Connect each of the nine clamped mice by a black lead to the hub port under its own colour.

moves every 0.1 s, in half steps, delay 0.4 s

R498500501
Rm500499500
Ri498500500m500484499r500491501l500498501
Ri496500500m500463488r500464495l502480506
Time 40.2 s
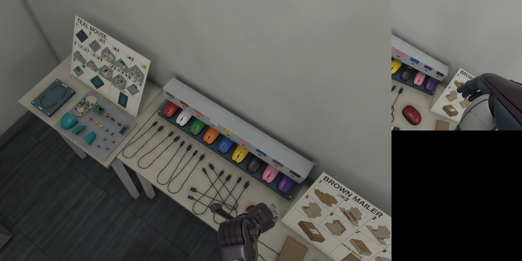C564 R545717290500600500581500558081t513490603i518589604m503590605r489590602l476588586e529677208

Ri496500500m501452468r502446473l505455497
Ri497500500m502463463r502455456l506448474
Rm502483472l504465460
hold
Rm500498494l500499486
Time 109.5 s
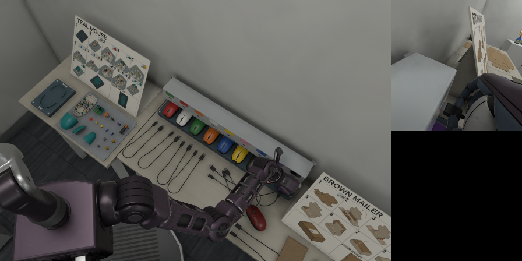C564 R598790338528592527578494438005t515525590i516549591m506537554r492534548l484529549e520749291

Rt500498500i500502500l501500500
R497500499t500495500i500504500l501500500
R492500494503498503500t499494501i499507500m500500502r500500502l500501500
R487498488506496504500t499495500i499507500m500500505r500500503
R486498484508494506500t499500500i498504500
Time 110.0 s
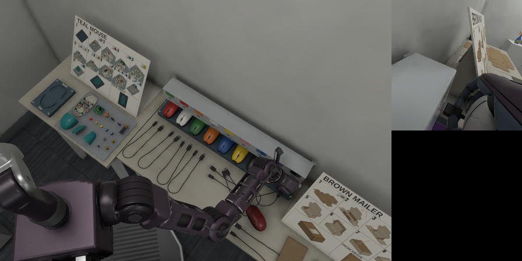C564 R598790338528592527578494438005t515525590i516550592m506537554r492534548l483530549e520749291

R486498484506494504500i499501500m500500505r500499505l500501500
R490498491m499500504
Rm499500504r500500504l500501500
Rr500500502l500501500
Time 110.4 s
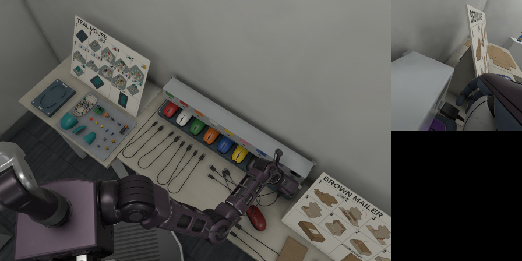C564 R597790337526592530579497439015t514519591i515557592m506536557r492534550l483530549e519749289

hold
Rl500501500
R498498501502502499500t500502499i500497499l500501501
R496500501502506499500t501511496i502490495m500500498r500501499l500501500
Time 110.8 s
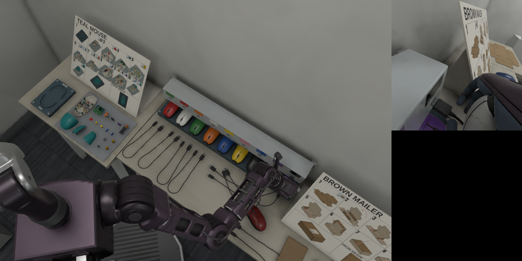C564 R595790335524592532581500441013t514521591i514557592m505536562r492534555l483531549e518750286

R494502502500512500500t500504499i500496499m501500500r499500500l500501501
R493502505500514500500t501512495i502489495m500500498r500500498l500501499
R493502505500514500500t500498501i500500501m500500501r500500501l500500501
R495500504500510500500t501508497i502491496m500500499r500500499l500500499
Rt500495503i499506504m500500502r500500501l500500501
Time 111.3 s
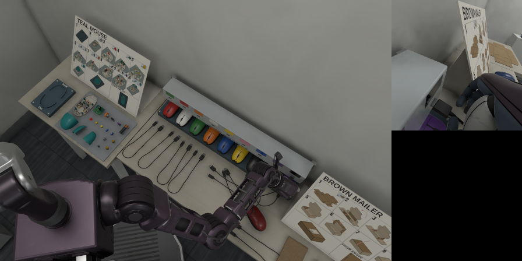C564 R595790335525591532579500439005t515526589i515552589m505536561r492534555l482533549e518750286

R496498501
Ri498507504
hold
hold
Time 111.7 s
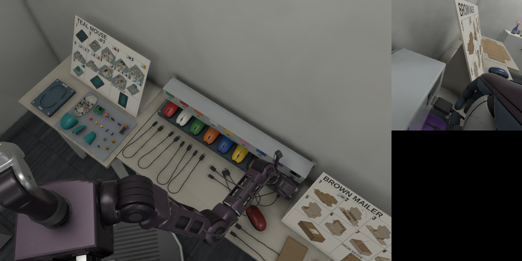C564 R595790336527592530574500433000t515532587i517546588m505536561r492534555l482533549e517751289

Rt500505501i501495500
hold
Ri501495500
Rt500503500i500495500
Rt500502500i500495500
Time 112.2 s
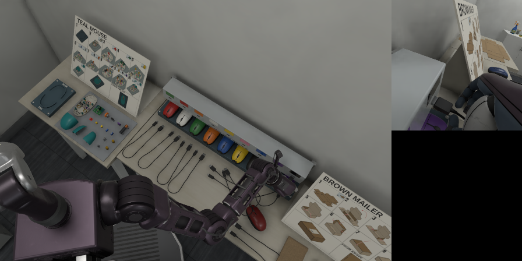C564 R595790336527592530574500433005t515527590i515553592m505536563r492534555l482533550e517751289

Rt499503500i500495500
Rt500504500i501495499
Rt500505499i501495498
Rt500506499i501494498
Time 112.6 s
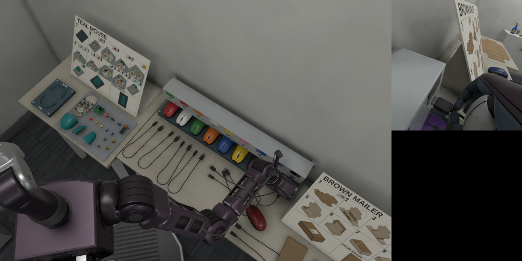C564 R595790336527592530574500433000t515532591i516547592m505536563r492534555l482533550e517751289

Rt500503497i501496497
Rt500507495i501493495m500500498r500500498l500500498
R500498500t501510493i502489492m500500497e508494497
R502496499500498500500t501511494r500500497l501500498
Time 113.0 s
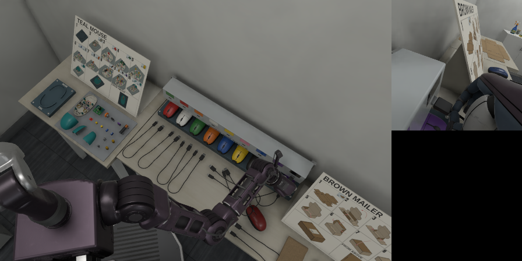C564 R595790336527592530574500433000t515533592i516544593m505536563r492534555l482533550e517751289

R504494499500490500500m500500497l501500498
R504494501500480500500m500500497r500500498
R506496504r500500498l500500498
R505498509i501492495m500500497r500500498l500500498
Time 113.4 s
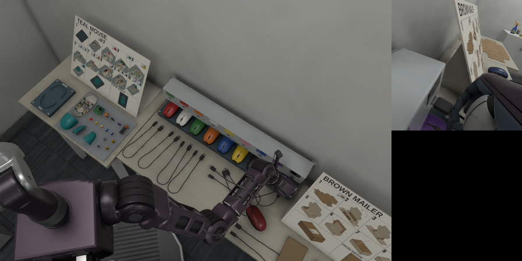C564 R595790336527592530574500433000t515533591i516544592m505536561r492534554l482533549e517751289

R506498511r500500498
R507498514m500500497r500500498l500500498
R508500516500502500500r500500498
R509500518r500501498l500501498
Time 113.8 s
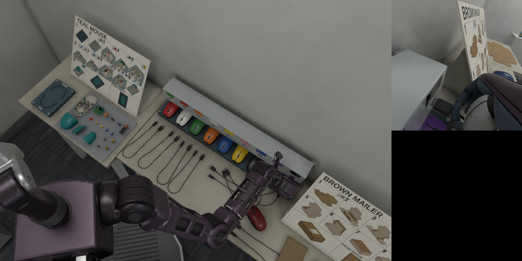C564 R595790335524592532580500439000t515535590i517542591m505536558r492534552l483533547e518749286

R507498519499502498500m500501499
R507498519499502498500m500501499
Rr499501499l500501499
Rm500501499
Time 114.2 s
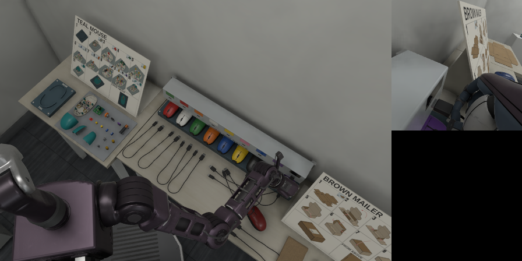C564 R596790335524592532579500439000t515535590i517542591m505536554r492533549l482533545e519749287

hold
Rr500501500
hold
R502496512t501507496i501493496m500500501l500500501
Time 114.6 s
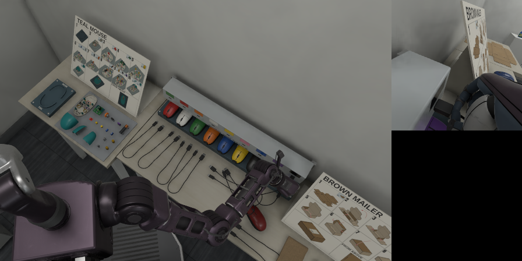C564 R597790336525592531578500438000t515535590i517542591m505537553r492534548l482534543e519749289

R499498504500500500500t500501498i500500498m500499504r500499502l501499503
R498498501t500494500i499508500m500500506r500499506l501498506
Rt500491501i499510501m500499508r500498507l500499504
R495494498t500491501i498510501
R494490494t501492501i499508501r500500503l500500501
R488480491t501494500i499503500m500500502l500500501
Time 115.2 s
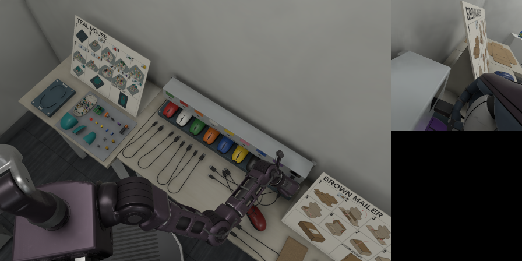C564 R597790336525592531578500438000t515535590i516542591m505538554r492535548l482535544e519749289

R485468488t500499500i500499500
R469464490498492501500t500502500l500500501
R442472497494478502500e486500454
R415482506491464503500e478502442
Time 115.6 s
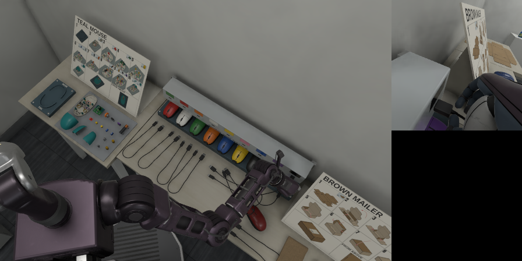C564 R596789336525592531578500438006t514526590i515553592m505536561r492533555l482534548e519749288

R396492513489456506500e479498435
R390500518489452506500l501500501e483490434
R384506520489450506500e484486438
R390520518489448506500
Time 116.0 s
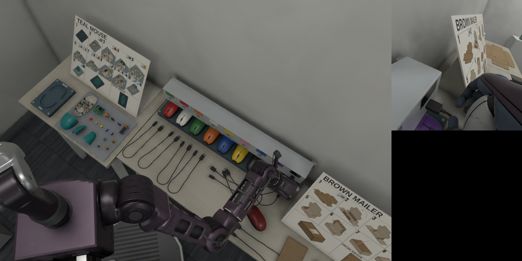C564 R591784334523592531582499442006t515526590i515553592m505536562r492534555l482533549e517750282

R398542517489446504500l500499500
R410568515488444502500
R422586513487446500500
R434592512487450500500e492498484
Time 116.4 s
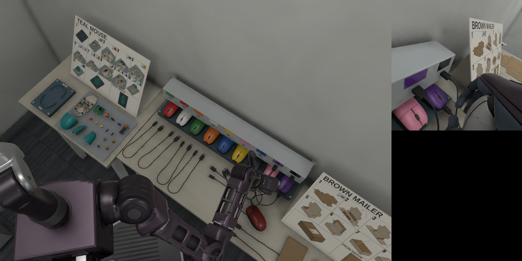C564 R571783337511595530595499469005t515526591i515553592m505536562r492534555l482533550e513748270

R440592510487452500500e497498492
R447586512490458501500e499502503
R460574512494470500500e495510510
R473560514498484501500
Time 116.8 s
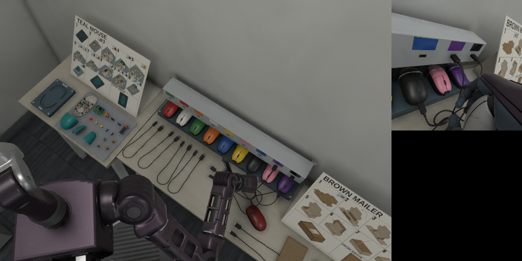C564 R554794339501597524600499503005t515527590i515553592m505536562r492534555l482533550e509748263

R485546512
R493530509500498500500
hold
hold
